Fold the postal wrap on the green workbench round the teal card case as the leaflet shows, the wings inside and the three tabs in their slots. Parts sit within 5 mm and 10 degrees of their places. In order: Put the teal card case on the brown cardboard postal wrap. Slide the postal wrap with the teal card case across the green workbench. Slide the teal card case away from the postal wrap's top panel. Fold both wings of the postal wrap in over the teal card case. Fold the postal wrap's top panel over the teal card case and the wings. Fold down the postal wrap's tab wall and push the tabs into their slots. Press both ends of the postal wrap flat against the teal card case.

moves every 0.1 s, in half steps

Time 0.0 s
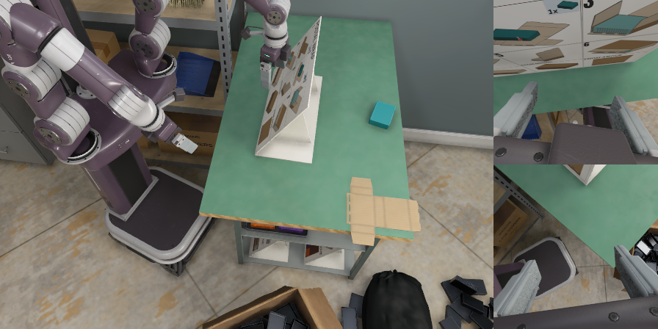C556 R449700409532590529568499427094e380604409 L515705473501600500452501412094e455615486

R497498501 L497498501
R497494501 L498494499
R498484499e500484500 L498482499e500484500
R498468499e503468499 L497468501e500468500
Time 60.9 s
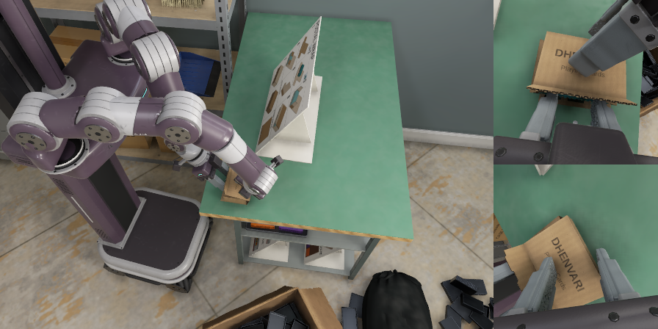C556 R492749401482587545579541454052e462644378 L478751405553584490481500402044e446634413

hold
hold
R493500506500490496500 L494506500499498502500
R490502509500480489500 L487506501
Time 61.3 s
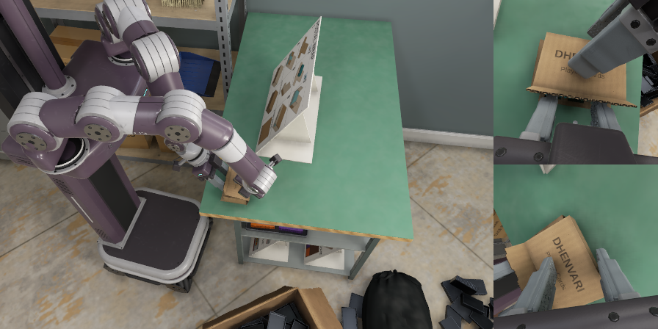C556 R492749402482587545582539457052e462643379 L478751404553584490481500402044e445634412

R487504510499472482500 L482508501500498504500
R487506510495468476500 L482510501502500505500
R487506510493466475500 L488512502502500505500
R489506511492468477500 L496514500500500506500
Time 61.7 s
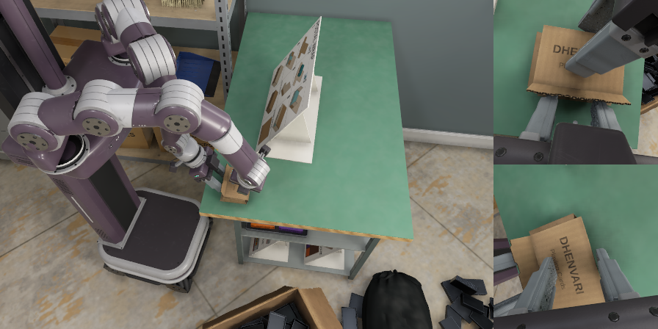C556 R490750404486591539594524476051e461639382 L475753404551585491482501402044e444634411

R491508507496480483500
R492510503497492490500
hold
hold
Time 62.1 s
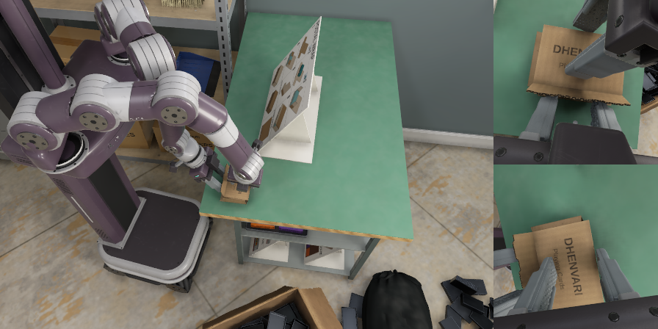C556 R489749404491593535598515484051e460636384 L475753404551586492482501402044e444634411

R495510502501498503500 L487500501497496501520
R497508503 L474484500497494497500
R499504502501498503500 L472458499497496492500
L477442504497498492500
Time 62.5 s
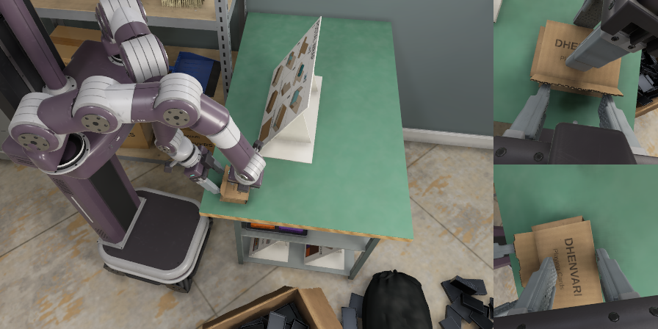C556 R489750404488593536597518486051e460638384 L471749404554584492485500401064e439631410

L499442502499500493500
L520452498500500496500
R499502502 L542474493
L552496493
